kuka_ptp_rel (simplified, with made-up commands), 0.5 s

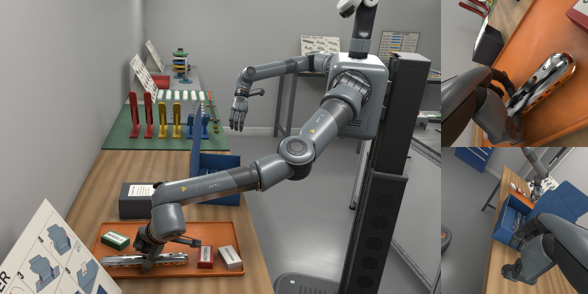R joints 38 82 -47 113 125 -58 -69, 472 -213 153, 0 14 -99, -3 99 14, 35, tips 17 21 124, 26 72 125, 6 72 124, -15 72 121. L joints 25 58 -14 44 104 -63 -109, 556 594 10, 32 17 -93, -48 88 -1, 17, tips 17 -22 108, 26 -68 109, 6 -44 67, -13 -40 59. Torso joints 702. Base. Camera 175 1364 693, 22 -90 -37, -97 -26 5

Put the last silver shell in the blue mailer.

R: PTP_REL {A1 0.07, A2 -0.24, A3 -0.05, A4 -0.38, A5 -0.05, A6 -0.21, A7 -0.08}
L: PTP_REL {A1 -22.89, A2 16.79, A3 4.84, A4 34.95, A5 5.81, A6 12.16, A7 21.40}
L: GRIP(2.5)
L: SET_thumb({thumb_x -0.4, thumb_y 2.2, thumb_z 0.2})
L: SET_index({index_x -0.1, index_y -1.7, index_z 0.3})
L: SET_middle({middle_x 0.0, middle_y -1.1, middle_z -3.5})
L: SET_ring({ring_x -0.1, ring_y -1.0, ring_z -2.1})
SET_base({forward 0.0, left 0.0, turn_left 0.05})
